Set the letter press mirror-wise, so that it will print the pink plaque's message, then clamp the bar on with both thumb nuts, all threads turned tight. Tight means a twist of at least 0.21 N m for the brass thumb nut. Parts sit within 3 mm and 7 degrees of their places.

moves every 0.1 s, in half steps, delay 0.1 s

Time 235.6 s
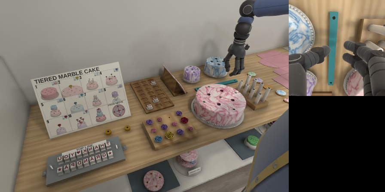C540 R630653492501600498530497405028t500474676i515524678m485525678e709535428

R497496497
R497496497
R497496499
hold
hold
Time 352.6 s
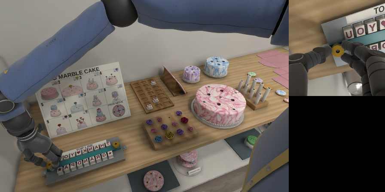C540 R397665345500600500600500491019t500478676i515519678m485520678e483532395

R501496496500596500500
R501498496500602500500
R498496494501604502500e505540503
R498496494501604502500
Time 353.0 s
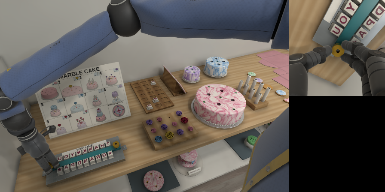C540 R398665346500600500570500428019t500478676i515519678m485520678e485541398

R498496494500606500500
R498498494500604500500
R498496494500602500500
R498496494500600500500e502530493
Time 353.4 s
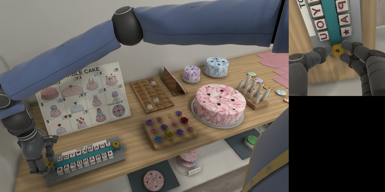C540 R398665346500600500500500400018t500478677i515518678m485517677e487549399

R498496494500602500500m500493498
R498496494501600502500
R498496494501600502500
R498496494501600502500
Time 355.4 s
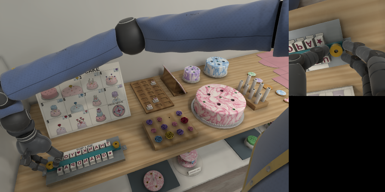C540 R398665345500600500401500485028t500471677i515523678m485522678e488557399

R500496500500398500500t500501500
R501500497500400500500t500502500e490464495
R499496498500400500500i500501500
R499496498500398500500
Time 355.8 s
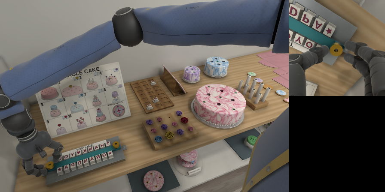C540 R398665345500600500438500422033t500471676i515526678m485527678e487550399

R501498497500396500500
R501498497500396500500
R499496498500396500500
R499496498500394500500e483456480
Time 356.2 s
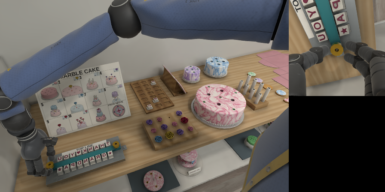C540 R397665345500600500509500400033t500471676i515527678m485527678e485542398

R501498496502394499500
R501498496502394499500
R503498497500392500500
R501496497500392500500
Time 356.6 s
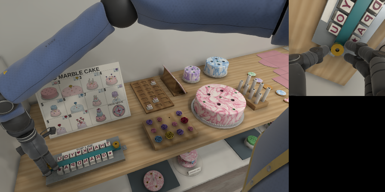C540 R397665345500600500577500436033t500471676i515527678m485527678e483533395

R501498497500388500500e486454471
R501496497500390500500
R501494497500390500500
R501496497500388500500
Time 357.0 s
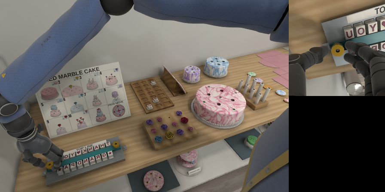C540 R397665345500600500599500512033t500471676i515527678m485527678e481522390

R501498497500386500500
R503498497500384500500e486456456
R504496499500384500500
R503496497500386500500
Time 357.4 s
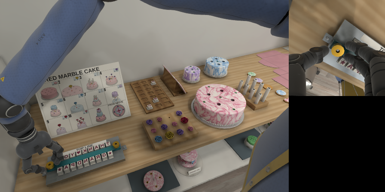C540 R397665345500600500557500582033t500472676i515527678m485527678e478512383

R502498499500386500500
R502496499500394500500
R502496499499402498500
R502496499500432500500e494492477
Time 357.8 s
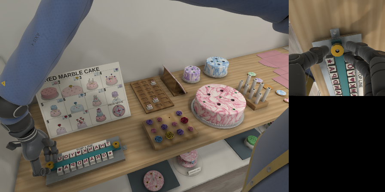C540 R397665345500600500480500598033t500472676i515527678m485527678e476502373

R501498497500470500500
hold
hold
Rt500501500i500499500
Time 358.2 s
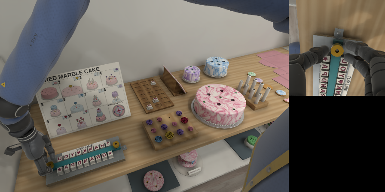C540 R397665345500600500459500591033t500472676i515527678m485527678e476500369

R501498497500502500500t500505500i500496500m500496500e501520516
R501498497500504500500e503522522
R502498499500504500500t500505500i500496500e501520516
R501498497500504500500t500505500i500496500m500496500e499512503
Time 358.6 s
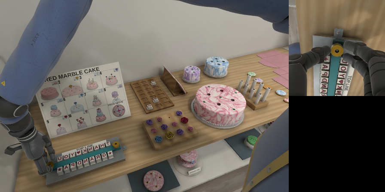C540 R397665345500600500460500592026t500476677i515524678m485524678e476502372

R501498497500506500500t500499500i500496500e498504494
R501498497500514500500t500499500i500496501m500496501
R501498497500528500500i500496500m500496500
R501500497500564500500i500495500m500495500
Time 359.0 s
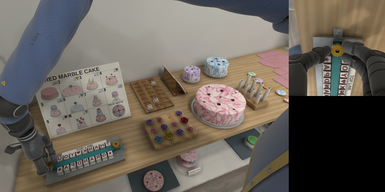C540 R397665345500600500468500595022t500476677i515519678m485521678e476502372

R499498498500598500500t500501500i500499500m500499500
R500498500500614500500t500505499i500497499m500496499
R503498497500616500500t500510496i500494497m500493497
R503498495502616499500t500512495i500492496m500490496
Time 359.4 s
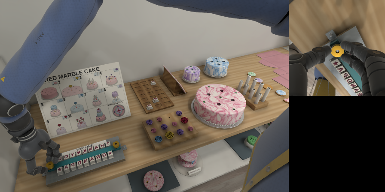C540 R397665345500600499536500593019t500477677i515517678m485520679e478509381

R501498496502614499500t500511496i500492497
R501498496500612500500i500491497m500490497e507552527
R501496496500612500500
R501498496500612500500
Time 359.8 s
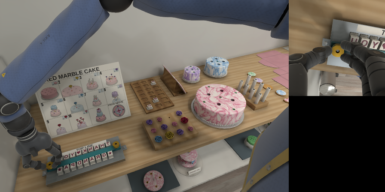C540 R397665345500600500594500535017t500478676i515517678m485519678e480520389

R500498494502612499500
R500498494502612499500
R500498494500608500500
R500498494501608502500
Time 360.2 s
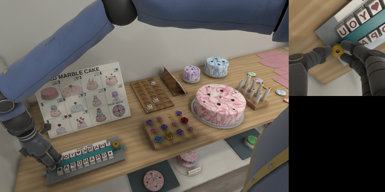C540 R398665346500600500590500455017t500478676i515517678m485519678e483531394

R498498492501606502500e504546505
R498496492500606500500e503544501
R498496492500606500500e504544501
R496498493500606500500e506542498
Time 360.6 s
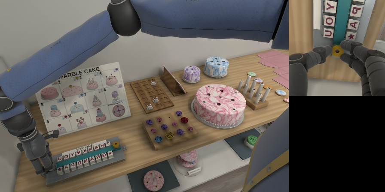C540 R398665346500600500532500405017t500478676i515517678m485518678e485541398

R496496493501606502500e503540497
R496496493501604502500e506540498
R496496495501602502500e506540498
R494496496498602501500
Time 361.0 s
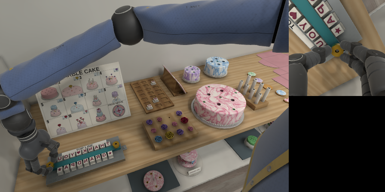C540 R398665345500600500458501409017t500477676i515516678m485518678e487549399

R494496496498604501500
R497496497501604502500e505530496
R495496497503590501500t500513496i500496498
R496498501501554502500
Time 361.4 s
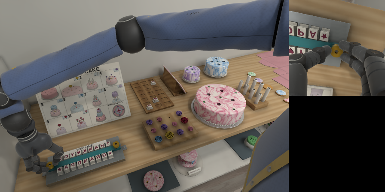C540 R398665345500600500408500461017t500477676i515513677m485519678e488556399

hold
hold
R497500497500498500500t500511496i500498500m500494498e493492492
R497500497502496499500t500505498i500499500m500497499e493484492
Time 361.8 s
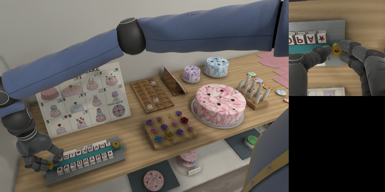C540 R398665345500600500403500476015t500477676i515513676m485517678e489558399

R497500497502494499500t500499500i500501500m500501500e491478490
R497500497501486502500t500498500i500502500m500502500e490472495
R499500498500454500500t500498500i500503500m500503500e487448494
R500498500500422500500t500497500i500504500m500504500
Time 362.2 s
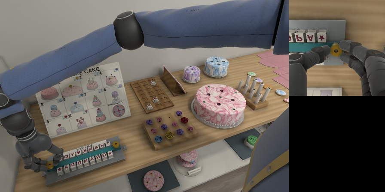C540 R398665345500600500406500467020t500474677i515514676m485518678e488553399

R499496498500406500500t500495500i500510501m500509500e486456488
R501498496500404500500t500495499i500512501m500507500
R499496498500404500500t500498499
R501498497500404500500t500502500i500504501e489464487
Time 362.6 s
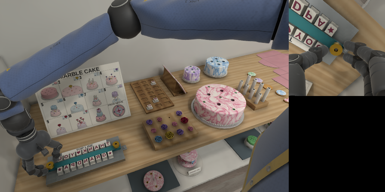C540 R397665345500600500447500415034t500469676i515526677m485526678e485543398

R499496498500404500500
R501496496500410500500i500499500
R501498497500444500500i500499500
R501500497500478500500
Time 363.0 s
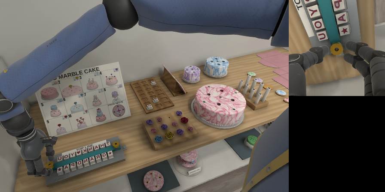C540 R397665345500600500510500400033t500471677i515528678m485527678e483535396

R501502497
R501502497
R501502497
hold
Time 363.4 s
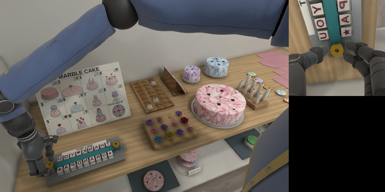C540 R397666345500600500514500401033t500471677i515527678m485527678e483534395

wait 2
R502498499t500505500i500495500m500496500
R504498501
Rt500505500i500495500m500496500
Rt500505500i500495500m500496500
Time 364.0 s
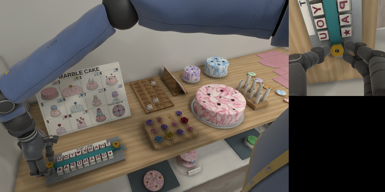C540 R398666345500600500513500401027t500475677i515524678m485524678e484534396

Rt500499500i500495500m500496500
R501498497500502500500t500499500i500495500m500496501
Ri500500499m500496501
Ri500501500m500495500
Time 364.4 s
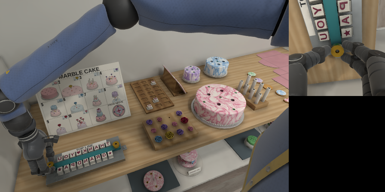C540 R398666346500600500513500401022t500475677i515520678m485520678e484534396

R501498497500506500500t500502499i500499499m500499499
R501498497500514500500t500512496i500490497m500492497
R501498497500518500500t500522491i500482494m500484493
R501496497500520500500t500529486i500478491m500478490
